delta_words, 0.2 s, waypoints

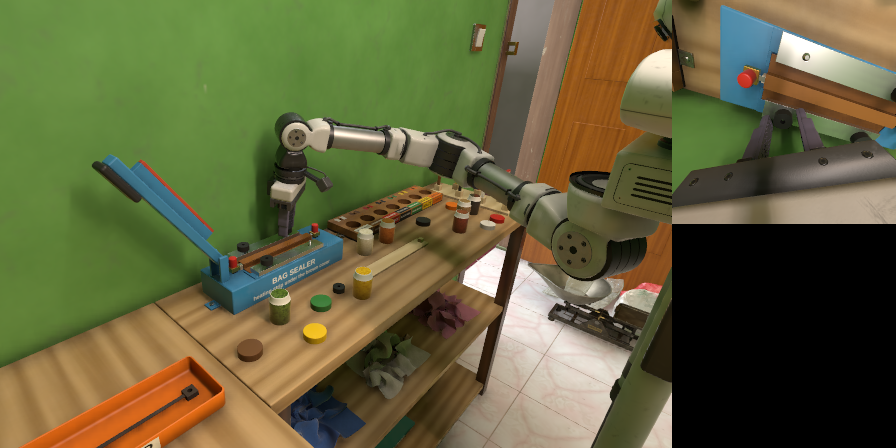R -99 408 856, -9 99 10, -21 8 -98, 34. Base. Camera 495, 2 42 91, 100 -4 0

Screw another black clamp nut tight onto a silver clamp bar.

R near 1 tipaway 2 ccw 26 tipright 2 B500500500
